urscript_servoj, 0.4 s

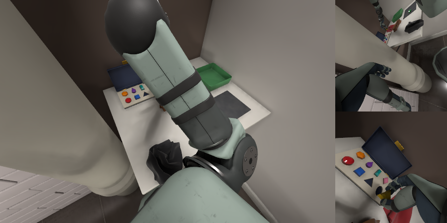R joints 140 -12 -43 117 -33 6 12, 495 -360 97, 0 1 -100, 93 -36 -1, 20, tips 13 22 105, 20 55 105, 5 55 106, -8 35 51. L joints 102 107 121 137 83 -41 -100, 269 329 165, 1 0 -100, -58 82 -1, 81, tips 13 10 103, 18 -89 104, 3 -90 105, -11 -90 102. Torso joints 669. Base. Head -46 54. Camera 103 -51 552, 41 -42 -81, -72 -70 0
servoj([2.4371, -0.2084, -0.7483, 2.0470, -0.5675, 0.1132, 0.2077]) # right
rq_move(191) # right
set_thumb([0.013, 0.022, 0.105]) # right
set_index([0.020, 0.055, 0.105]) # right
set_middle([0.005, 0.055, 0.106]) # right
set_ring([-0.008, 0.035, 0.051]) # right
servoj([1.7887, 1.8615, 2.1108, 2.3880, 1.4416, -0.7225, -1.7384]) # left
rq_move(0) # left
set_thumb([0.013, 0.010, 0.103]) # left
set_index([0.018, -0.089, 0.104]) # left
set_middle([0.003, -0.090, 0.105]) # left
set_ring([-0.011, -0.090, 0.102]) # left
set_torso([0.669])
set_base([0.000, 0.000, 0.0000])
set_head([-0.7984, 0.9477])

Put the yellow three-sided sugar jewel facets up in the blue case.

servoj([2.3314, -0.2028, -0.6431, 1.8962, -0.4994, 0.1248, 0.2761]) # right
rq_move(238) # right
set_thumb([0.013, 0.028, 0.104]) # right
set_index([0.019, 0.051, 0.105]) # right
set_middle([0.005, 0.053, 0.105]) # right
servoj([1.7888, 1.8630, 2.1104, 2.3893, 1.4410, -0.7226, -1.7386]) # left
set_base([0.000, 0.000, 0.0001])
